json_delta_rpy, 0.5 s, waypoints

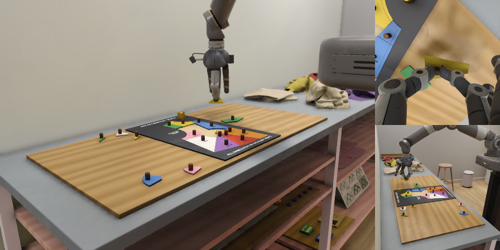R 758 -154 99, 3 -3 -100, 66 -75 4, 6, tips 0 -16 175, 30 102 173, 0 13 178, -30 101 174. Base. Camera -153 670 315, 77 -58 -26, -60 -80 -3

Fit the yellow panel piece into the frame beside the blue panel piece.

{"arm": {"position": {"x": -20.3, "y": 56.1, "z": 5.8}, "rotation": {"roll": -0.2, "pitch": 0.3, "yaw": -44.3}, "grip": 0.00, "thumb": {"thumb_x": 0.0, "thumb_y": 8.1, "thumb_z": -3.2}, "index": {"index_x": 0.0, "index_y": -6.6, "index_z": 3.1}, "middle": {"middle_x": 0.0, "middle_y": -14.9, "middle_z": -6.0}, "ring": {"ring_x": 0.0, "ring_y": -6.2, "ring_z": 2.8}}}
